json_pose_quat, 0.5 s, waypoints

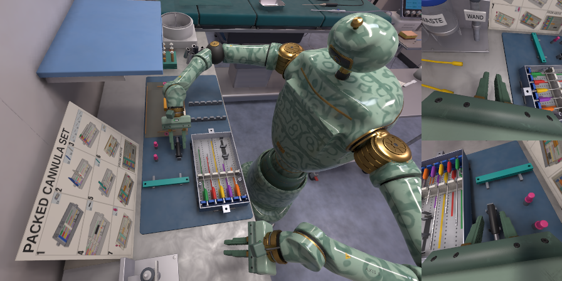R 607 -111 46, 15 69 -71, 98 -21 0, 36. L 577 299 124, 63 -30 -71, -44 -90 -1, 14. Base. Camera 698 327 727, -27 -51 -82, -93 36 9
{"right": {"position": [0.607, -0.111, 0.046], "rotation": [0.240, -0.719, -0.581, -0.296], "gripper": 0.036}, "left": {"position": [0.577, 0.299, 0.124], "rotation": [0.081, 0.901, -0.213, 0.369], "gripper": 0.014}, "base": [0.000, 0.000, 0.000]}

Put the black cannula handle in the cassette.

{"right": {"position": [0.608, -0.108, 0.035], "rotation": [0.240, -0.719, -0.580, -0.297]}, "left": {"position": [0.576, 0.299, 0.124]}}
